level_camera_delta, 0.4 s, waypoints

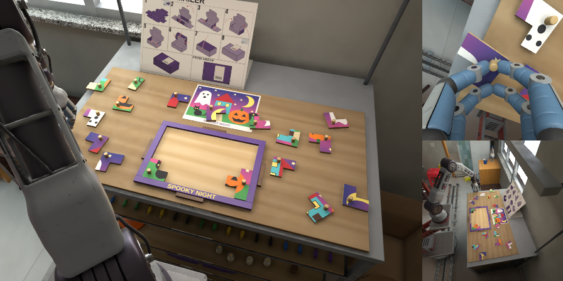R -463 723 646, 0 100 0, 98 0 22, 7, tips 19 -10 146, 18 13 146, -18 6 144, -18 -6 144. Base. Camera 1677, -1 78 63, 100 1 0

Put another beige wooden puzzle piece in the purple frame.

R600490504500446500493t500509497i500488496m500494498r500506498
